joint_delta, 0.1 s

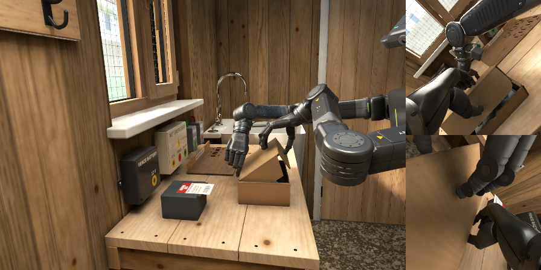R joints 93 12 -76 56 101 -66 -56, 632 22 864, 17 1 -99, -2 100 0, 12, tips 15 27 124, 15 67 126, 6 43 74, -10 40 66, -21 39 60. L joints 91 24 -69 119 43 -97 66, 503 15 950, 22 0 -98, -95 24 -21, 54, tips 15 -12 124, 21 -81 125, 4 -81 125, -12 -82 122, -27 -84 109. Torso joints 186. Base. Camera 512 968 1209, 24 -95 -21, -97 -24 -5

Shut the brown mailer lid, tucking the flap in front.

R500501500501499499500501t500500500i500500500m500500500r500500500l500500500 L490502488497474511503498t500498500i500500500m500500500l500500500 B500500500
